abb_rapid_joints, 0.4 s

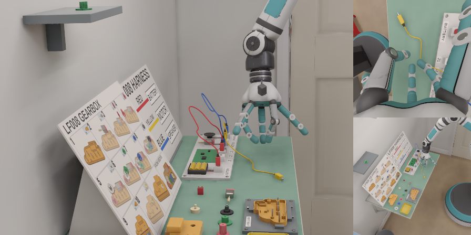R joints 10 52 100 36 34 27, 593 -9 77, 5 33 -94, 37 -88 -29, 24, tips 0 -20 147, 113 -37 129, 12 16 146, -12 16 146, -113 -37 129. Torso joints 778. Camera 1033 1455 521, -14 -96 -24, -99 15 -4
MoveAbsJ [10.0,51.7,100.1,36.2,34.0,27.4], vmax, fine, tool0;
g_MoveTo 23.7;
Set_thumb [0.0,-19.9,146.7];
Set_index [112.6,-36.5,128.9];
Set_middle [11.9,15.9,146.3];
Set_ring [-11.8,15.9,146.5];
Set_little [-112.7,-36.9,129.1];
Set_torso [777.9];

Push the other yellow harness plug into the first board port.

MoveAbsJ [9.6,58.7,93.7,49.2,49.5,33.0], vmax, fine, tool0;
g_MoveTo 24.1;
Set_thumb [0.0,-19.4,146.7];
Set_index [113.0,-36.2,128.7];
Set_middle [12.1,16.1,146.4];
Set_ring [-11.9,16.0,146.5];
Set_little [-112.8,-36.9,129.0];
